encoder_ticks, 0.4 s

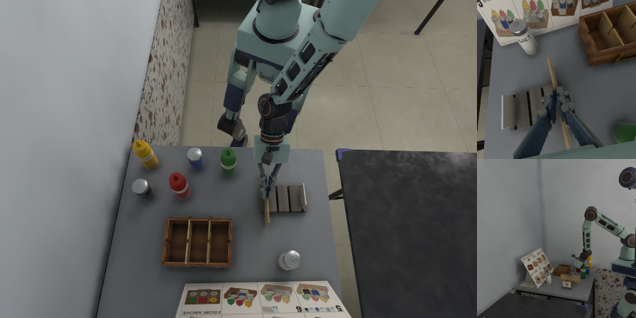R joints -46 49 -26 133 -25 -37 -147, 482 186 79, 51 25 -82, 44 -90 0, 4. Torso joints 408. Base. Camera 759 194 872, -39 -16 -91, -43 90 3
1528,2602,1748,3556,1761,1626,378,4,408,0,0,2048

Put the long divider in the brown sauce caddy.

1512,2525,1733,3566,1768,1708,408,0,408,0,0,2048
